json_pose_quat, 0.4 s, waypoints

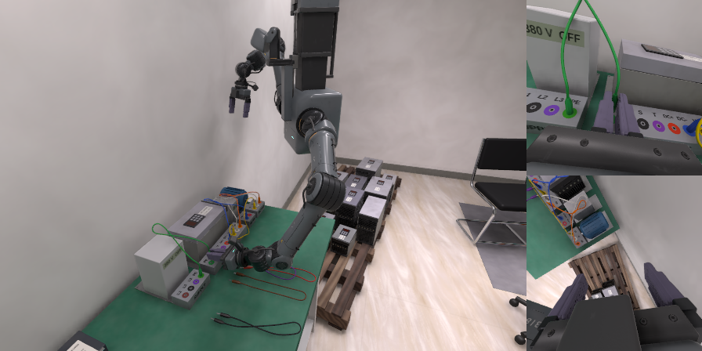R 312 -185 483, 18 5 -98, 61 -79 7, 94. L 492 393 88, 82 -52 -23, -54 -84 0, 10. Base. Camera 417 1217 817, -14 -88 -45, -99 17 -2
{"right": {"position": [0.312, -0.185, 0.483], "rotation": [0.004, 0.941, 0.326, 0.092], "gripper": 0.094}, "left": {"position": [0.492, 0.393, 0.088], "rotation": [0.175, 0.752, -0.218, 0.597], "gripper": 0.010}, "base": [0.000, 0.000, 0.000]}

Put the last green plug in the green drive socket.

{"right": {"position": [0.313, -0.185, 0.483]}, "left": {"position": [0.491, 0.393, 0.081], "gripper": 0.000}}
